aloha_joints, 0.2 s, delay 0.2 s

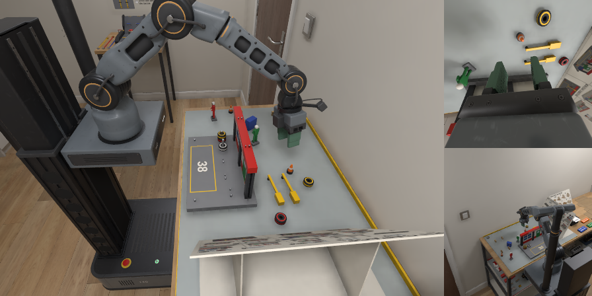R joints 8 43 80 -12 49 -18, 619 -108 139, 12 -17 -98, 27 -94 20, 45. Torso joints 572. Base. Camera 375 -661 609, 4 74 -67, 100 -5 1
[0.140, 0.758, 1.396, -0.203, 0.853, -0.307, 0.47, 0.572, 0.000, 0.000, 0.000]

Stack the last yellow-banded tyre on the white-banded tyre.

[0.272, 1.094, 0.981, 0.003, 0.910, -0.214, 0.47, 0.572, 0.000, 0.000, 0.000]
